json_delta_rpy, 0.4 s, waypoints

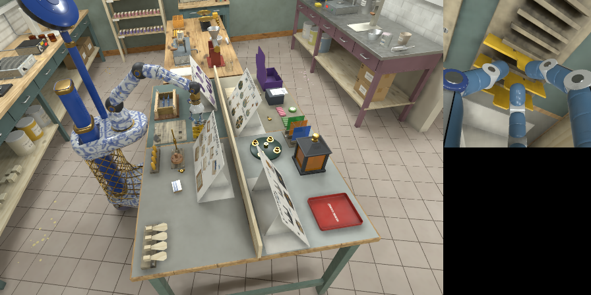R 546 -264 83, -1 0 -100, 98 -21 -1, 20, tips 0 -19 147, 16 9 146, -15 9 147. Base. Camera 295 -1551 1095, 21 69 -70, 94 -34 -6

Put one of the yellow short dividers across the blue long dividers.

{"arm": {"position": {"x": 1.0, "y": 0.9, "z": -7.1}, "rotation": {"roll": -0.3, "pitch": -0.3, "yaw": -0.1}, "grip": 0.15, "thumb": {"thumb_x": 0.0, "thumb_y": 0.1, "thumb_z": 0.0}, "index": {"index_x": 0.1, "index_y": 0.0, "index_z": 0.0}, "middle": {"middle_x": -0.3, "middle_y": 0.1, "middle_z": 0.1}}}
